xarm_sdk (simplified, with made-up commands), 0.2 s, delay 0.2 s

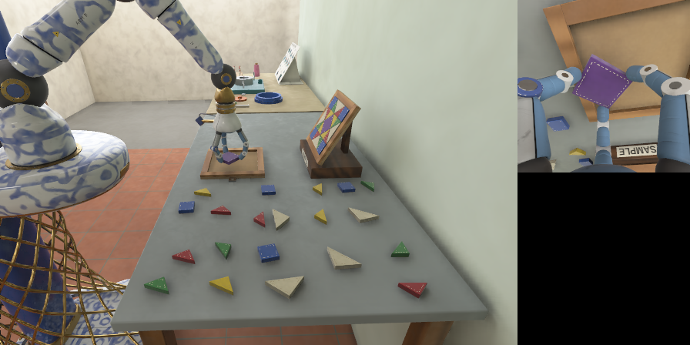R 496 213 62, 0 -1 -100, 64 77 -1, 63, tips 0 -39 146, 35 19 146, -35 19 146. Base. Camera 592 -646 470, 0 87 -49, 100 -1 -1
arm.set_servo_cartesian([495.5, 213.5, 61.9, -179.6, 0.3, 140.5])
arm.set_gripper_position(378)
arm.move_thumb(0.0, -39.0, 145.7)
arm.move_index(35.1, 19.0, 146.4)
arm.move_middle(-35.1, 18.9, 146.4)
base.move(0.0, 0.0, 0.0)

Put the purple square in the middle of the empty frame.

arm.set_servo_cartesian([508.6, 258.0, 50.7, -180.3, 0.2, 135.5])
arm.set_gripper_position(288)
arm.move_thumb(0.0, -36.9, 145.7)
arm.move_index(27.9, 16.1, 145.2)
arm.move_middle(-27.9, 16.0, 145.2)
base.move(0.0, -0.1, 0.0)
